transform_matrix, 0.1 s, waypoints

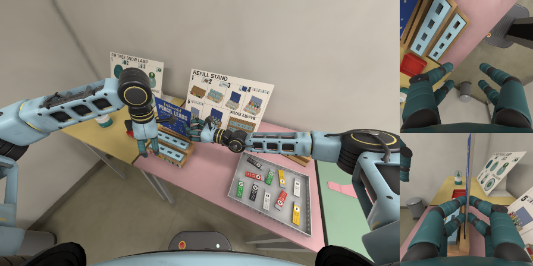R 526 58 159, 44 88 -15, 90 -44 5, 0, tips 19 -5 131, 19 8 131, -19 7 131, -19 -7 131. L 397 174 204, -2 12 -99, -96 -28 -1, 45, tips 19 30 131, 19 -31 131, -19 -31 131, -19 31 131. Base. Head 1 49. Camera 132 1 584, 65 1 -76, 1 -100 0
right matrix: 0.027 0.896 0.442 0.526 0.159 -0.441 0.883 0.058 0.987 0.046 -0.155 0.159; gripper: 0.000; thumb: 0.019 -0.005 0.131; index: 0.019 0.008 0.131; middle: -0.019 0.007 0.131; ring: -0.019 -0.007 0.131
left matrix: 0.278 -0.960 -0.025 0.397 -0.953 -0.279 0.116 0.174 -0.119 -0.009 -0.993 0.204; gripper: 0.045; thumb: 0.019 0.030 0.131; index: 0.019 -0.031 0.131; middle: -0.019 -0.031 0.131; ring: -0.019 0.031 0.131
base: 0.000 0.000 0.000
head: 0.009 0.861

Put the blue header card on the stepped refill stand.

right matrix: 0.027 0.897 0.442 0.525 0.159 -0.441 0.884 0.059 0.987 0.046 -0.154 0.157; thumb: 0.019 0.004 0.126; index: 0.019 -0.007 0.123; middle: -0.019 -0.009 0.124; ring: -0.019 0.008 0.123
left matrix: 0.278 -0.960 -0.024 0.396 -0.953 -0.279 0.116 0.173 -0.118 -0.009 -0.993 0.204; thumb: 0.019 0.029 0.131; index: 0.019 -0.030 0.131; middle: -0.019 -0.030 0.131
